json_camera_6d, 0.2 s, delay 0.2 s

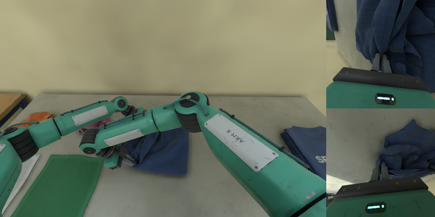R -143 239 649, 53 59 61, 0 -72 69, 6. L -64 95 782, 70 54 46, -71 44 55, 8. Base. Head 0 46. Camera 1475, 0 -69 -72
{"right": {"position": [-0.143, 0.239, 0.649], "rotation": [-0.848, 0.370, 0.379, -0.004, -0.719, 0.695], "gripper": 0.006}, "left": {"position": [-0.064, 0.095, 0.782], "rotation": [-0.094, 0.712, -0.696, -0.706, 0.445, 0.551], "gripper": 0.008}, "base": [0.000, 0.000, 0.000], "head": [-0.002, 0.799]}

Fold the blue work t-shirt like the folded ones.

{"right": {"position": [-0.143, 0.239, 0.649], "rotation": [-0.848, 0.370, 0.379, -0.003, -0.719, 0.695], "gripper": 0.005}, "left": {"position": [-0.066, 0.094, 0.781], "rotation": [-0.094, 0.713, -0.695, -0.707, 0.444, 0.550], "gripper": 0.003}, "base": [0.000, 0.000, 0.000], "head": [-0.002, 0.799]}
